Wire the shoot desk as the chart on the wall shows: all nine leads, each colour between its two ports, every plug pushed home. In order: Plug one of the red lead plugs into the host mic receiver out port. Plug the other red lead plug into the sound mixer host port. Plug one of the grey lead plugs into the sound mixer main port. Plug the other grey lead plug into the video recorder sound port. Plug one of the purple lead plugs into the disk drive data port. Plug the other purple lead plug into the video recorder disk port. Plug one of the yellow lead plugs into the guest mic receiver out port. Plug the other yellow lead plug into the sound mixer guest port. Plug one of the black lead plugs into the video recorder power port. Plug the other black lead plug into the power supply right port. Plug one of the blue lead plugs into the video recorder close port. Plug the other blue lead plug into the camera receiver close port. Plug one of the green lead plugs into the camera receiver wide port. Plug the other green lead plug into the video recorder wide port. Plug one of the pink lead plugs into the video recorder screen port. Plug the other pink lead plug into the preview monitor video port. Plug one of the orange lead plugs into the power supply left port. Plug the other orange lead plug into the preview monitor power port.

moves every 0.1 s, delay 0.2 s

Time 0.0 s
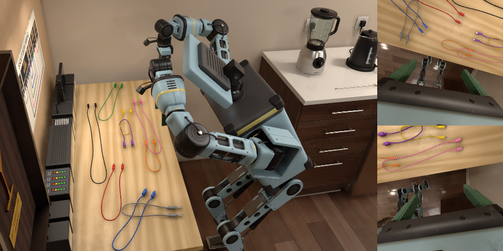C536 R480724681499600500473500596110e547685716 L484714562500600500471500596110e514695500

hold
B503497499
B510491495
B519482490
B526475487
B530472485
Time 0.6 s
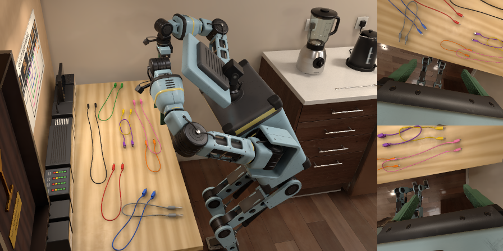C536 R479723683499600500474499596110e546685718 L481714564499600500472500596110e511695502

B528474486
B522479489
B513487493
hold
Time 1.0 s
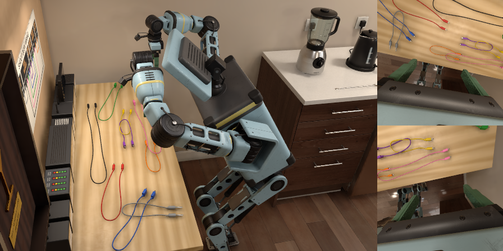C536 R467724696500600500478500597110e537685727 L464714577500600499476501597110e493695513

hold
hold
hold
hold
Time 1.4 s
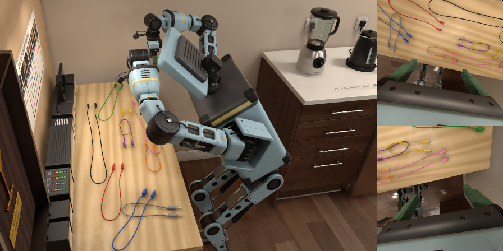C536 R466724698499600500479500598110e535685729 L462714579500600500477500597110e488695516

hold
hold
L496509498500508502460e502498494
L489520496500517503460e505495487
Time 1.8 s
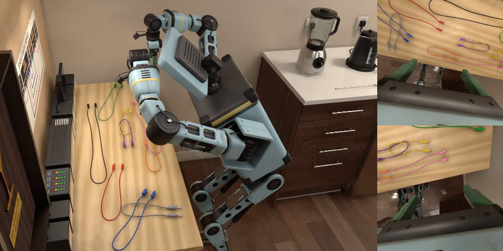C536 R466724698499600500479500598110e535685729 L462714579500600500477500597110e488695516

L483531493500525505460e506496482
L479538491501532507460e502508479
L477542491502536508460e497524478
L476544491503538507463e495533479
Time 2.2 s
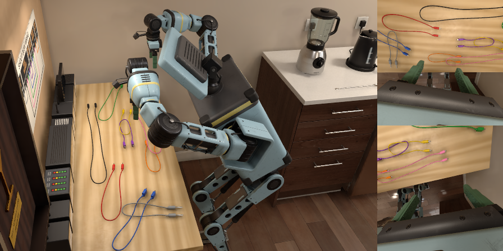C536 R466724698499600500479500598110e535685730 L457724577494600500506500600070e490693511

L477544492504538507500e497536478
L477544493505538507500e499536479
L478543493505537506500e499543483
L479543493506537505500e500544486
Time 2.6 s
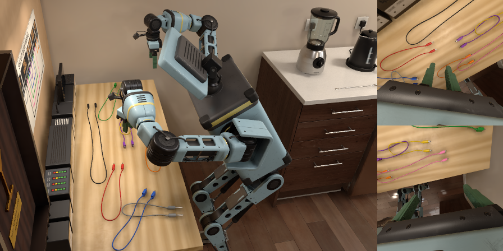C536 R466724698499600500479500598110e535685730 L447743573486598511558499581026e489706502

L479544493507537505500e502540488
L479543493507535504500e502535494
L482542493505528502500e501530499
L484537494504520502500e500524503
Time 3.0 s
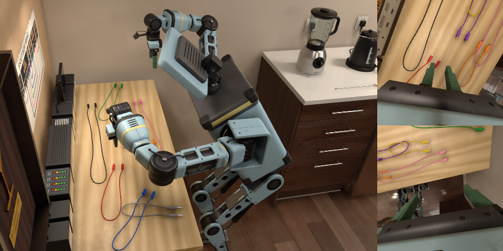C536 R466724698499600500479500598110e535685730 L436765569491596528594499533026e490727495

L487531495503513501500e500517503
L489524496502508501500e500513504
L494514497
L498505499
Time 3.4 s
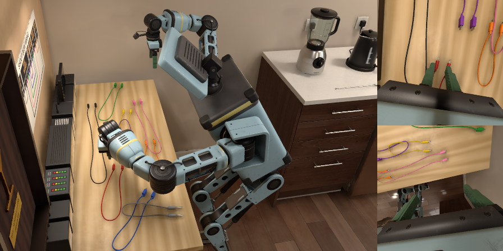C536 R466724698499600500479500598110e535685730 L431778566497594534599499512026e490734496

hold
hold
L500509500
L500518499
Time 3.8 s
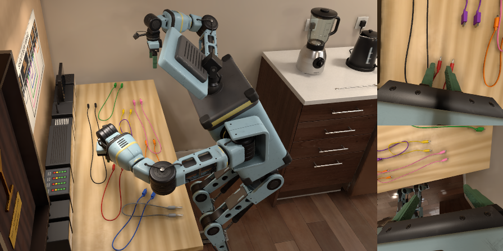C536 R466724698499600500479500598110e535685730 L430780566497594534599500510026e490736497

L501520499
L501516500
L500514500
L500513500
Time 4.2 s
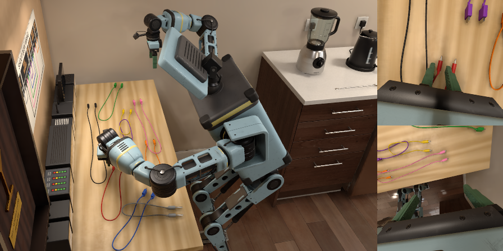C536 R466724698499600500479500598110e535685730 L430787566496594534599500510026e490740497

L500508500
L500503500
hold
L500500500500500500474
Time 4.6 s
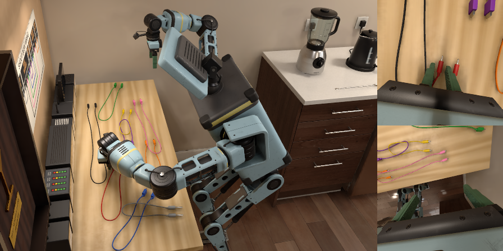C536 R466724698499600500479500598110e535685730 L430791566497594534599500510026e491742497

hold
hold
hold
hold
hold
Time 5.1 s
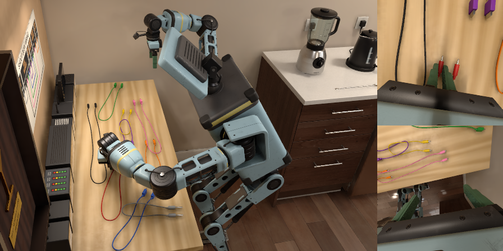C536 R466724698499600500479500598110e535685730 L430791566497594534599500510011e491742497

L499487498500498500500
L499472495500496500500
L499461490500494500500e500479491
L498460484500491500500e502476487
L496467473500486500500
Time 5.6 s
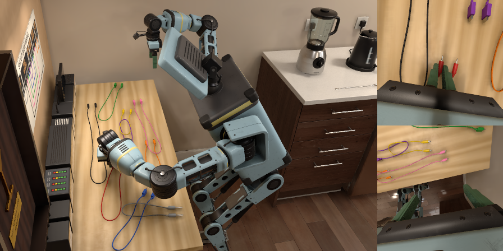C536 R466724698499600500479500598110e535685730 L430783564495594534599500514011e491737495

L495478462500481499500
L492488450500476499500
L491496441500472500500
L491499436500469500500e525496467
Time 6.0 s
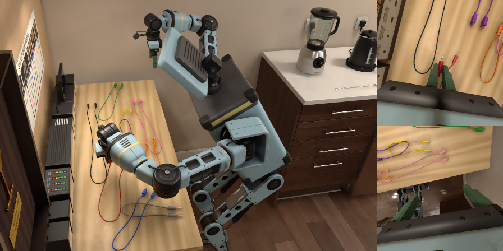C536 R466724698499600500479500598110e535685730 L429771551487594532593500537011e496732485

L491499433500468499500e524494471
L491498432499467499500e523494475
L491498432499467500500
L492498432499467500500
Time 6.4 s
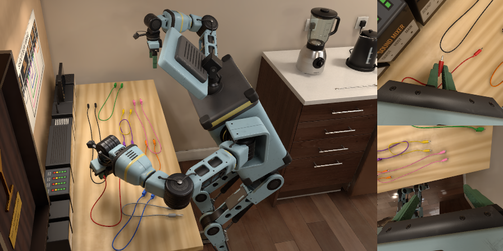C536 R466724698499600500479500598110e535685730 L426770523475594523566499575011e507730472

L492499431500467500500
L492499432500468500500e513495489
L493499436499470500500e508493493
L494503445499474500500
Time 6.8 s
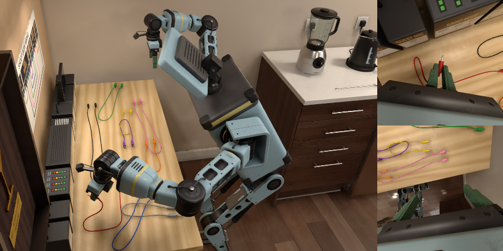C536 R466724698499600500479500598110e535685730 L424769496468594510527500596011e514730467

L496509456500480500500
L497515467499486500500
L498518477499491500500
L498520485500494500500
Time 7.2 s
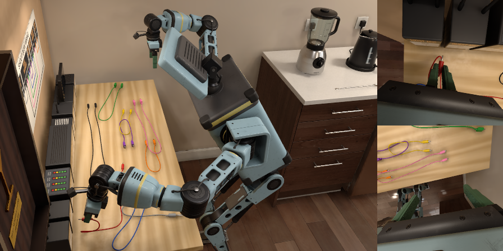C536 R466724698499600500479500598110e535685730 L423771472467594497489499599011e516729465

L498518490500496500500
L500512495
L500504498
hold
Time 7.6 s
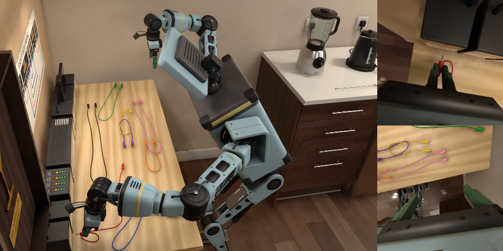C536 R466724698499600500479500598110e535685730 L422779464468594493478500598011e516732465

hold
hold
L499502500
L497503499
L497505498500499501500
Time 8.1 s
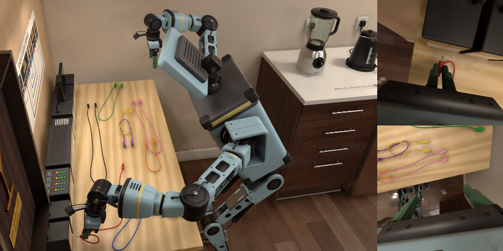C536 R466724698499600500479500598110e535685730 L422780464468594493478500598011e516732465

L497505499
L497504498
L495501499
L494501499
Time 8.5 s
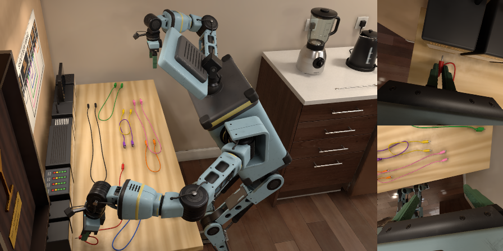C536 R466724698499600500479500598110e535685730 L421782463467594492477500597011e515733466

L494501499
L495501499
L495501499
L495501499
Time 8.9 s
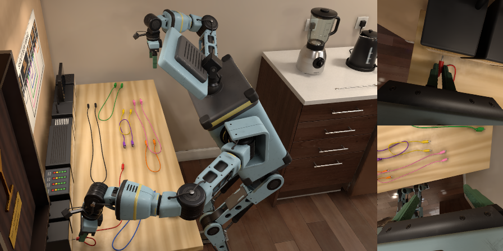C536 R466724698499600500479500598110e535685730 L418782463467594492477500597011e513734468

L495500499
L494500499
L493500499
L493500498
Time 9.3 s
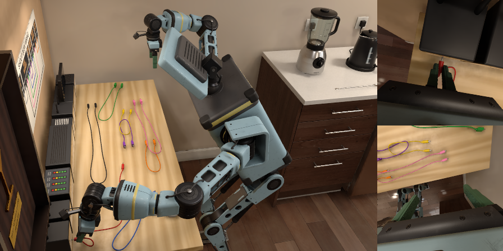C536 R466724698499600500479500598110e535685730 L417782462467594492478500597011e512734469

L493500498
L491500498
L490501498
L491500498
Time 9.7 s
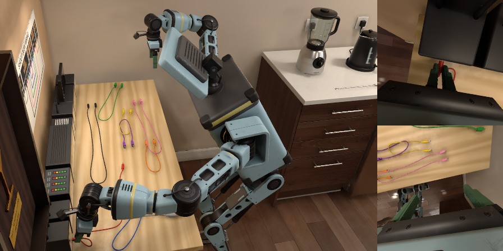C536 R466724698499600500479500598110e535685730 L415782462468595493478500597011e509733471

L489500497
L488501497
L498502499500500500500
L498501499499500502500
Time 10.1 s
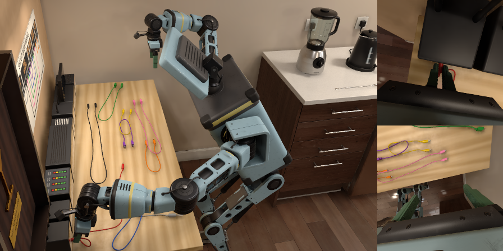C536 R467724698499600500479500598110e535685730 L414782462469595493478500597011e507733473

hold
hold
hold
hold
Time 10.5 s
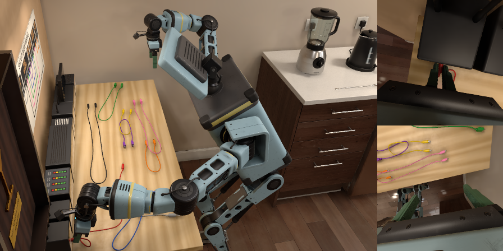C536 R466724698499600500479500598110e535685730 L414782462469595493478500598011e508733472

L500500500500500502500
L502500500
hold
hold
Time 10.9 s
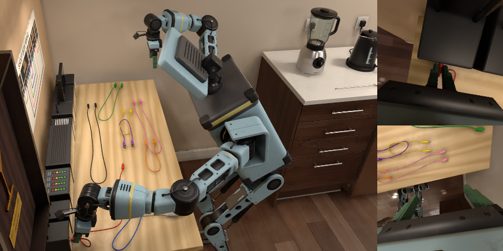C536 R466724698499600500479500598110e535685730 L414782462468594493478500597011e508734472

L502499501500500500514
L502499501500500500512
hold
hold
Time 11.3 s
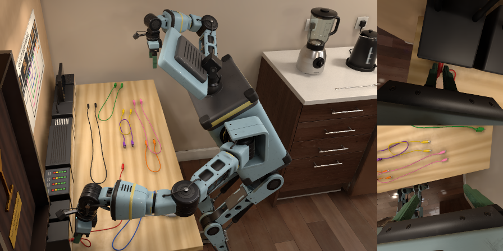C536 R466724698499600500479500598110e535685730 L415782462467594493478500598021e509734471

hold
hold
L500498500
L501489504500501500500
L502478509500504500500
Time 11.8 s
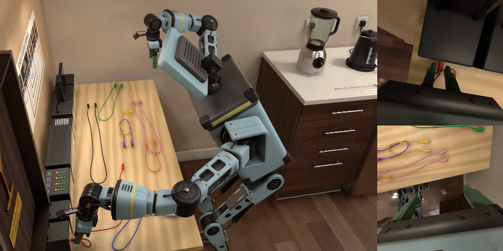C536 R466724698499600500479500598110e535685730 L415782462467594493478500598023e510734471

L505472518500508500500
L507473528500513500503
L510482538500518500500
L512492546500521500500e506498495
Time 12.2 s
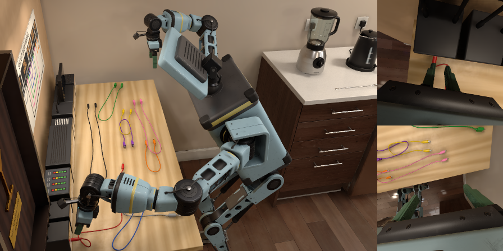C536 R466724698499600500479500598110e535685730 L416773468466594496486500599023e511731470

L515498555500525500500e505500496
L516499560500528501500e501502499
L517500562501530500500e499504502
L518500563501530500500e495504505
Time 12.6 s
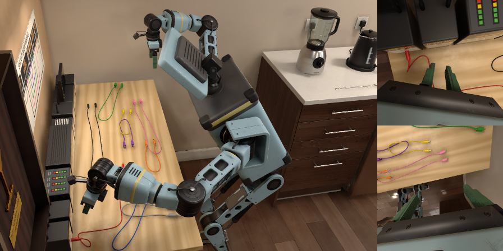C536 R466724698499600500479500598110e535685729 L422769493466594508526501597026e513730467

L518501563501530500500e490504509
L518501563501530500500e487504512
L518500562501529500500e483502516
L519500562500529500500
